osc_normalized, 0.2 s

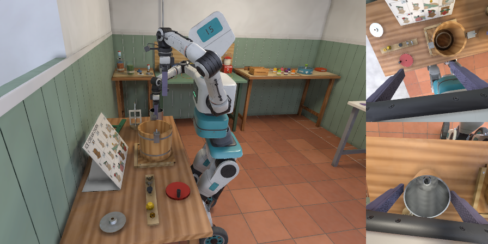R 392 -326 136, 0 0 -100, 0 100 0, 128. L 327 179 490, 0 0 -100, 0 -100 0, 128. Base. Camera 323 1286 823, -8 -90 -42, -100 7 4

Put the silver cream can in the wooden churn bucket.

[0.000, 0.000, 0.000, 0.000, 0.000, 0.000, -0.37, 0.000, 0.000, 0.000, 0.000, 0.000, 0.000, -0.37, 0.000, 0.000, 0.000]
